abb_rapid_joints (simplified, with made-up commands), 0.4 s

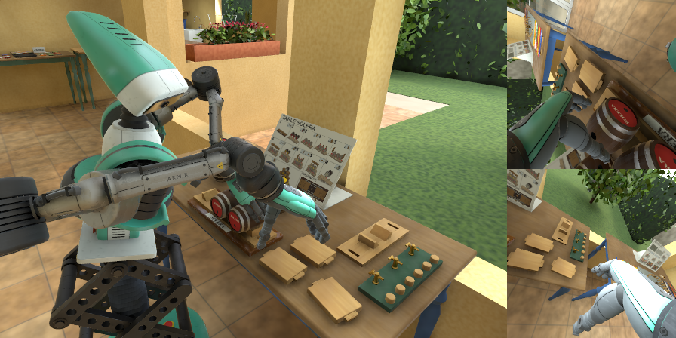R joints 73 137 -45 136 116 -57 9, 323 -403 306, 0 0 -100, 100 0 0, 96, tips 15 -12 123, 21 106 124, 4 106 125, -13 107 122, -28 104 102. L joints 124 20 -114 131 62 -64 36, 374 -16 127, 38 41 -83, -32 90 30, 95, tips 15 8 124, 21 -101 126, 4 -102 126, -13 -102 122, -28 -101 104. Torso joints 205. Base. Camera 70 -865 712, 32 84 -44, 94 -34 2
T_ROB_R: MoveAbsJ [73.3,136.9,-44.8,135.9,116.5,-56.6,9.1], v10, fine, tool0;
T_ROB_R: g_MoveTo 96.0;
T_ROB_R: Set_thumb [14.9,-12.0,123.1];
T_ROB_R: Set_index [21.1,105.6,124.2];
T_ROB_R: Set_middle [3.9,106.3,125.3];
T_ROB_R: Set_ring [-12.5,106.7,121.6];
T_ROB_R: Set_little [-28.2,104.4,102.2];
T_ROB_L: MoveAbsJ [124.3,20.2,-113.8,130.9,62.4,-63.6,35.6], v10, fine, tool0;
T_ROB_L: g_MoveTo 94.7;
T_ROB_L: Set_thumb [14.9,7.9,124.3];
T_ROB_L: Set_index [21.3,-101.4,125.7];
T_ROB_L: Set_middle [4.3,-102.2,125.7];
T_ROB_L: Set_ring [-12.7,-102.3,121.9];
T_ROB_L: Set_little [-27.5,-100.7,104.3];
Set_torso [204.8];
Set_base [0.0,0.0,0.0];

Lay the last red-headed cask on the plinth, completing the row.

T_ROB_L: MoveAbsJ [125.0,19.6,-112.2,130.6,64.5,-64.4,35.2], v30, fine, tool0;
T_ROB_L: g_MoveTo 95.0;
T_ROB_L: Set_thumb [15.0,8.8,124.6];
T_ROB_L: Set_index [21.2,-102.8,125.9];
T_ROB_L: Set_middle [4.3,-102.4,125.6];
T_ROB_L: Set_ring [-12.7,-103.2,121.9];
T_ROB_L: Set_little [-27.6,-102.1,103.5];
